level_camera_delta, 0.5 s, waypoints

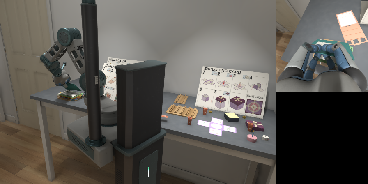R -531 448 1403, -2 68 74, 52 64 -57, 7, tips 0 -12 158, 13 0 158, 0 13 158, -13 0 158. Base. Camera 557, 1 33 94, 100 -3 0

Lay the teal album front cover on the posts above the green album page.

R496525488500500500493t500502499i496499498m500496498r504499498 B500500500
